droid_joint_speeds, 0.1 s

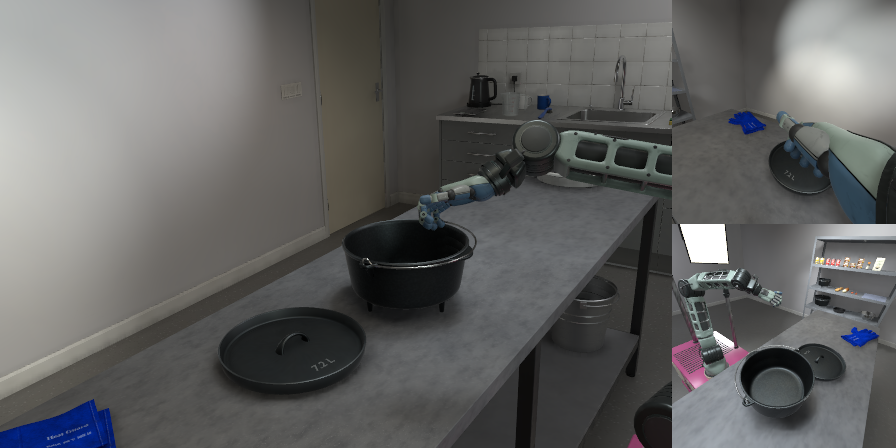R joints 14 -22 26 101 46 52 3, 624 219 1246, -1 63 -77, 98 17 13, 0, tips 54 80 67, 20 68 88, 4 71 94, -11 66 89, -26 58 77. Camera 156 1090 1609, 60 -73 -33, -79 -61 -6

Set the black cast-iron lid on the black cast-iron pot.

[0.45, 0.16, 0.65, -0.05, -0.72, -0.57, 0.39, 1.00, 0.000, 0.000, 0.000, 0.000, 0.000, 0.000, 0.000, 0.000, 0.000, 0.000, 0.000, 0.000, 0.000, 0.000, 0.000]
